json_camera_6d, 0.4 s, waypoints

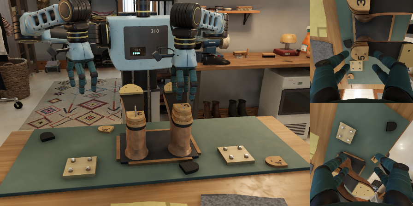R -223 -56 833, 0 93 38, -57 -31 77, 62, tips 19 -39 131, 19 39 131, -19 40 131, -19 -39 131. L 84 -32 810, 0 93 37, -12 -37 92, 54, tips 18 35 130, 19 -35 131, -19 -36 131, -19 35 131. Base. Camera 1383, 0 -93 -37
{"right": {"position": [-0.223, -0.056, 0.833], "rotation": [-0.825, 0.214, -0.523, -0.565, -0.309, 0.765], "gripper": 0.062, "thumb": [0.019, -0.039, 0.131], "index": [0.019, 0.039, 0.131], "middle": [-0.019, 0.040, 0.131], "ring": [-0.019, -0.039, 0.131]}, "left": {"position": [0.084, -0.032, 0.810], "rotation": [-0.993, 0.045, -0.110, -0.119, -0.370, 0.921], "gripper": 0.054, "thumb": [0.018, 0.035, 0.130], "index": [0.019, -0.035, 0.131], "middle": [-0.019, -0.036, 0.131], "ring": [-0.019, 0.035, 0.131]}, "base": [0.000, 0.000, 0.000]}

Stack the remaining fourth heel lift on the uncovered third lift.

{"right": {"position": [-0.222, -0.056, 0.833], "rotation": [-0.825, 0.214, -0.523, -0.565, -0.309, 0.765], "gripper": 0.062, "thumb": [0.019, -0.040, 0.131], "index": [0.019, 0.040, 0.131], "middle": [-0.019, 0.040, 0.131], "ring": [-0.019, -0.040, 0.131]}, "left": {"position": [0.084, -0.032, 0.810], "rotation": [-0.993, 0.045, -0.110, -0.119, -0.370, 0.921], "gripper": 0.055, "thumb": [0.018, 0.036, 0.131], "index": [0.019, -0.035, 0.131], "middle": [-0.019, -0.037, 0.131], "ring": [-0.019, 0.036, 0.131]}, "base": [0.000, 0.002, -0.017]}
